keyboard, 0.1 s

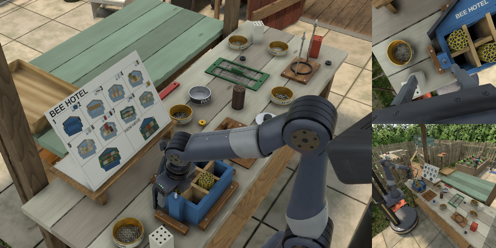R -41 968 758, -13 98 13, 69 -1 73, 76. Base. Camera 1139, 0 67 74, 100 0 0

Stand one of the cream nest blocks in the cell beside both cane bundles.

> a6 f5 s19 k2 l1
